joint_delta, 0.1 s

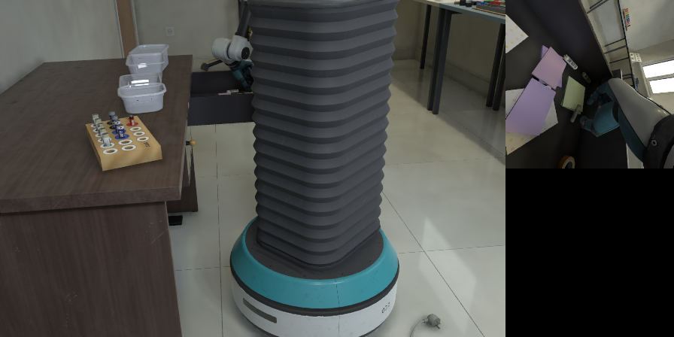R joints -60 37 90 29 -76 138, -213 -479 635, -34 31 -89, -77 -64 7, 17, tips 15 25 123, 15 68 125, 7 45 64, -10 42 57, -22 41 52. Torso joints 343. Base. Camera 1106 797 1141, -65 -63 -42, -68 73 -3

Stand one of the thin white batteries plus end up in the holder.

R475569518633526708493t500504500i501496499m500500505r500499505l501499504 B500500500
